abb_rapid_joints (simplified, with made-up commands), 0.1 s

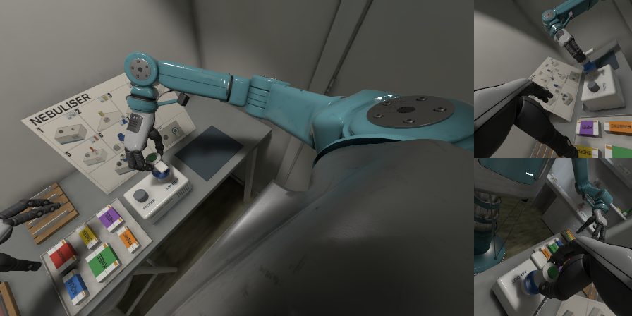R joints 65 30 -55 85 95 -87 -62, 463 -104 187, -1 1 -100, -32 95 1, 35, tips 15 22 124, 24 72 125, 7 72 126. L joints 37 59 -43 122 64 -41 0, 457 161 197, 22 -26 -94, -61 71 -34, 96, tips 15 12 123, 21 -106 124, 4 -106 125. Torso joints 352. Base. Camera 102 -53 597, 39 -42 -82, -73 -68 0
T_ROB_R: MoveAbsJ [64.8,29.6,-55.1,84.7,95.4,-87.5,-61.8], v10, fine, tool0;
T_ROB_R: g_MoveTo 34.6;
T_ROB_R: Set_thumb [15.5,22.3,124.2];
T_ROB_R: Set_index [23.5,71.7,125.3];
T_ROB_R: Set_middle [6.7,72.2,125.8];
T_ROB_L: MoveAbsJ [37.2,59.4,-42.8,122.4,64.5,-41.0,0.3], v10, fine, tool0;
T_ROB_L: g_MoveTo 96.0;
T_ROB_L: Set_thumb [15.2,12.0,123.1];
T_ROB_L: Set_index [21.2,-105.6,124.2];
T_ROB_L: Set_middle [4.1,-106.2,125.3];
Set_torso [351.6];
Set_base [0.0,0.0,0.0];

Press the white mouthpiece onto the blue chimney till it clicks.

T_ROB_R: MoveAbsJ [64.7,29.4,-55.3,84.5,95.2,-87.4,-61.9], v20, fine, tool0;
T_ROB_R: g_MoveTo 20.1;
T_ROB_R: Set_thumb [16.1,27.4,123.2];
T_ROB_R: Set_index [23.0,68.0,124.6];
T_ROB_R: Set_middle [6.6,69.0,124.4];
T_ROB_L: MoveAbsJ [37.2,59.3,-42.8,122.3,64.5,-41.0,0.3], v10, fine, tool0;
